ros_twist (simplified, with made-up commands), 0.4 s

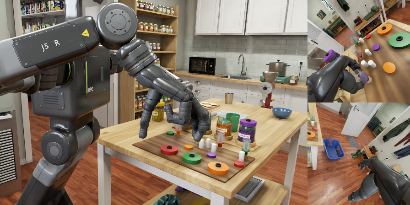R 415 -363 316, 0 0 -100, 97 26 0, 91, tips 15 -6 124, 24 100 125, 6 100 125, -10 41 66, -21 39 60. L 428 408 84, 0 0 -100, -94 34 0, 27, tips 15 -26 124, 23 -67 125, 6 -67 125, -10 -40 61, -21 -40 55. Base. Camera 497 -830 480, -24 95 -21, 97 25 3

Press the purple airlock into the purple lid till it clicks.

right_twist: {linear: {x: -0.001, y: 0.000, z: 0.000}, angular: {x: 0.00, y: 0.00, z: 0.00}}
right_gripper: {position: 0.091}
right_thumb: {thumb_x: 0.000, thumb_y: 0.000, thumb_z: 0.000}
right_index: {index_x: 0.000, index_y: 0.000, index_z: 0.000}
right_middle: {middle_x: 0.000, middle_y: 0.000, middle_z: 0.000}
right_ring: {ring_x: 0.000, ring_y: 0.000, ring_z: 0.000}
right_little: {little_x: 0.000, little_y: 0.000, little_z: 0.000}
left_twist: {linear: {x: 0.109, y: 0.032, z: 0.163}, angular: {x: -0.02, y: 0.00, z: 0.26}}
left_gripper: {position: 0.012}
left_thumb: {thumb_x: 0.000, thumb_y: 0.000, thumb_z: 0.000}
left_index: {index_x: 0.000, index_y: 0.000, index_z: 0.000}
left_middle: {middle_x: 0.000, middle_y: 0.000, middle_z: 0.000}
left_ring: {ring_x: 0.000, ring_y: -0.002, ring_z: -0.006}
left_little: {little_x: -0.001, little_y: -0.003, little_z: -0.005}
cmd_vel: {linear: {x: 0.000, y: 0.000}, angular: {z: 0.000}}
